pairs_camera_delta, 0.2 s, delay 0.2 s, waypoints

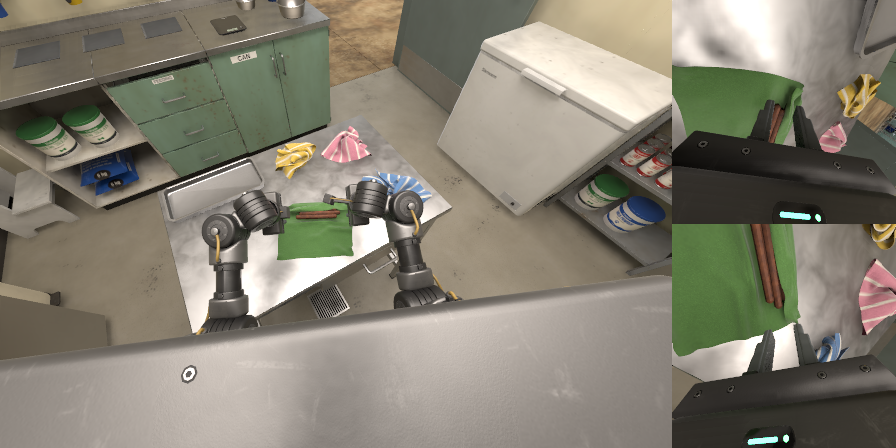R 42 -48 743, -16 3 99, -11 -99 1, 28. L -167 -26 730, 5 1 100, -10 -99 1, 28. Base. Head -7 60. Camera 1534, 0 -50 -87

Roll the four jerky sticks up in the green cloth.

R: position x=-1 y=-1 z=+1 rotation rx=+0.0 ry=+0.2 rz=+0.0 | L: position x=+0 y=-1 z=+1 rotation rx=+0.1 ry=-0.2 rz=+0.0 | base forward=+0 left=+0 turn_left=+0.0
